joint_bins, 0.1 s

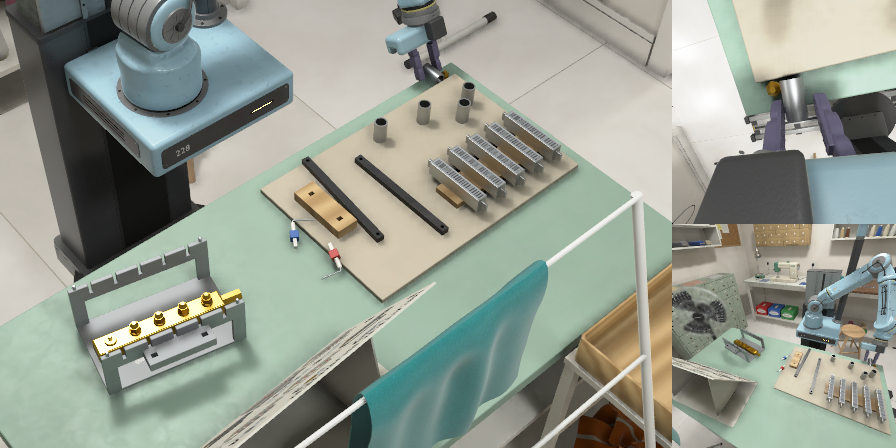R joints -97 47 -50 117 26 20 30, 367 391 18, 47 -2 -88, -3 -100 0, 30. Torso joints 517. Camera 1408 -803 1369, -48 45 -75, 66 75 3

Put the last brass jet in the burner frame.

128 128 128 128 128 128 128 0 128
